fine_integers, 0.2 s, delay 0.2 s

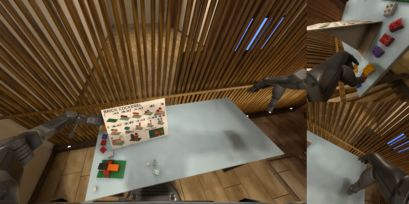R 395 -469 444, 0 0 -100, 100 0 0, 96, tips 15 -12 123, 21 106 124, 4 106 125, -13 107 122, -28 104 102. L 500 404 64, 41 0 -91, -2 100 0, 25, tips 15 -19 124, 15 -75 126, 6 -43 74, -10 -40 66, -21 -39 60. Base. Head 0 46. Camera 71 0 759, 70 0 -72, 0 -100 0
39494,-46893,44418,-22197,-22217,33,9600,1496,-1204,12306,2111,10564,12424,395,10632,12533,-1254,10668,12163,-2815,10435,10223,49989,40444,6425,-270,27213,-11,2457,1492,-1947,12397,1531,-7476,12560,626,-4331,7421,-973,-3989,6583,-2145,-3863,5979,0,0,0,1,8010

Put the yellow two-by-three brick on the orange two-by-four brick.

39515,-46892,44415,-22206,-22221,20,9600,1492,-1200,12307,2112,10562,12425,393,10631,12533,-1256,10666,12164,-2816,10434,10224,50183,40326,5367,-118,27215,69,2484,1508,-1954,12399,1528,-7462,12558,652,-4310,7374,-979,-3990,6541,-2123,-3858,5984,6,-2,0,-11,8003
